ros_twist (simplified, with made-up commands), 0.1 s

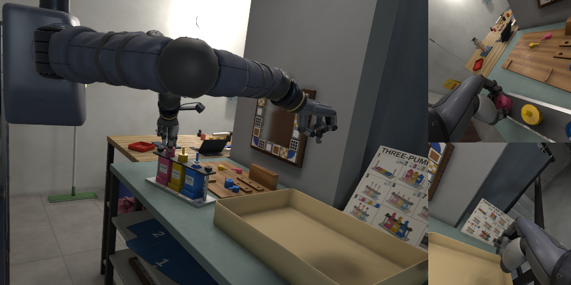R 688 -332 297, 43 1 -90, 90 -1 43, 0, tips 21 44 80, 18 47 124, 6 44 75, -10 40 66, -22 39 60. L 434 125 142, 0 0 -100, -35 -94 0, 26, tips 15 -26 124, 24 -67 126, 6 -67 125, -10 -43 56, -22 -42 51. Base. Camera 58 -1026 456, 42 88 -22, 91 -40 12

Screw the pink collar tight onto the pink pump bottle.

right_twist: {linear: {x: 0.000, y: 0.000, z: 0.000}, angular: {x: 0.00, y: 0.00, z: 0.00}}
right_gripper: {position: 0.000}
right_thumb: {thumb_x: 0.000, thumb_y: 0.000, thumb_z: 0.000}
right_index: {index_x: 0.000, index_y: 0.000, index_z: 0.000}
right_middle: {middle_x: 0.000, middle_y: 0.000, middle_z: 0.000}
right_ring: {ring_x: 0.000, ring_y: 0.000, ring_z: 0.000}
right_little: {little_x: 0.000, little_y: 0.000, little_z: 0.000}
left_twist: {linear: {x: 0.005, y: 0.001, z: -0.001}, angular: {x: 0.00, y: -0.01, z: -0.87}}
left_gripper: {position: 0.012}
left_thumb: {thumb_x: 0.000, thumb_y: 0.000, thumb_z: 0.000}
left_index: {index_x: 0.000, index_y: 0.000, index_z: 0.000}
left_middle: {middle_x: 0.000, middle_y: 0.000, middle_z: 0.000}
left_ring: {ring_x: 0.000, ring_y: 0.000, ring_z: 0.000}
left_little: {little_x: 0.000, little_y: 0.000, little_z: 0.000}
cmd_vel: {linear: {x: 0.000, y: 0.000}, angular: {z: 0.00}}
